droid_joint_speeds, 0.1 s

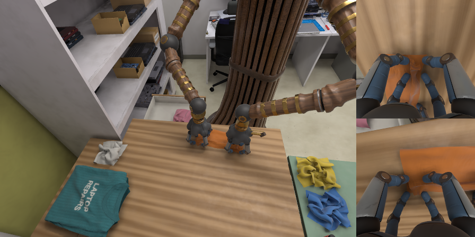R joints 11 51 -100 74 53 -73 -2, 572 96 799, -1 0 -100, 27 96 0, 55, tips 0 -37 179, 38 1 179, 0 37 179, -37 0 179. L joints 60 68 -136 106 50 -58 -34, 467 282 799, 0 0 -100, 20 98 0, 55, tips 0 37 179, 36 -1 178, 0 -37 179, -38 0 179. Torso joints 544. Base. Camera 1010 542 1699, -38 -55 -74, -74 66 -11

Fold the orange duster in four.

[0.00, 0.00, 0.00, 0.00, 0.00, 0.00, 0.00, 0.72, 0.000, 0.000, 0.000, 0.000, 0.000, 0.000, 0.000, 0.000, 0.000, 0.000, 0.000, 0.000, 0.00, 0.00, 0.00, 0.00, 0.00, 0.00, 0.00, 0.72, 0.000, 0.000, 0.000, 0.000, 0.000, 0.000, 0.000, 0.000, 0.000, 0.000, 0.000, 0.000, 0.000, 0.000, 0.000, 0.00]
